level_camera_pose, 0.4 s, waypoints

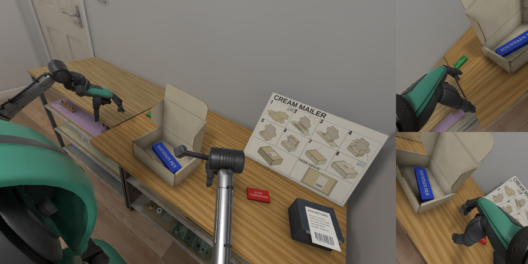R 105 471 387, 2 100 5, 18 -5 98, 58, tips 15 10 124, 24 83 125, 6 83 125, -10 40 66, -21 39 60. L -301 466 642, 3 100 4, -72 5 -69, 86, tips 19 0 126, 24 -106 124, 6 -96 126, -10 -39 64, -21 -38 57. Base. Camera 1354, 9 62 78, 99 -14 0
R526618347502600505518495598058t500500500i500500500m500500500r500500500l500500500 L425617411503600504428505431086t500500500i500500500m500500500r500500500l500500500 B500500500

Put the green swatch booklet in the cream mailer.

R526618347502600505518495598059 L427617413502600503429504430094t496502498i500505501m500496499r500500501l500499502
